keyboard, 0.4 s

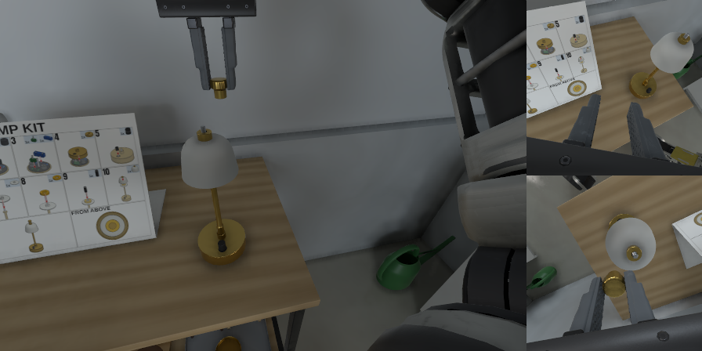R -64 78 336, 1 100 -1, -100 1 1, 24. L -312 83 186, 27 71 65, 92 0 -39, 32. Base. Head -34 36. Camera 1252, 0 59 81, 100 0 0

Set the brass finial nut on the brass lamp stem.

R> a10 f2 s1 q1 x9
